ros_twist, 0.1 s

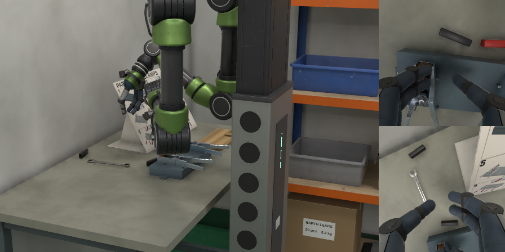R 455 -185 987, 26 3 -97, -24 -97 -9, 19, tips 0 -19 146, 12 18 147, -12 18 146. L 277 -136 875, 0 1 -100, 5 -100 -1, 31, tips 0 25 145, 12 -23 146, -12 -23 146. Base. Camera -623 1689 1549, 39 -88 -28, -91 -41 0

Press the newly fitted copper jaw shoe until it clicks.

right_twist: {linear: {x: 0.000, y: 0.000, z: 0.000}, angular: {x: 0.00, y: 0.00, z: 0.00}}
right_gripper: {position: 0.019}
right_thumb: {thumb_x: 0.000, thumb_y: 0.000, thumb_z: 0.000}
right_index: {index_x: 0.000, index_y: 0.000, index_z: 0.000}
right_middle: {middle_x: 0.000, middle_y: 0.000, middle_z: 0.000}
left_twist: {linear: {x: 0.001, y: 0.006, z: -0.019}, angular: {x: 0.00, y: 0.00, z: 0.00}}
left_gripper: {position: 0.032}
left_thumb: {thumb_x: 0.000, thumb_y: 0.000, thumb_z: 0.000}
left_index: {index_x: 0.000, index_y: 0.000, index_z: 0.000}
left_middle: {middle_x: 0.000, middle_y: -0.013, middle_z: 0.006}
cmd_vel: {linear: {x: 0.000, y: 0.000}, angular: {z: 0.00}}
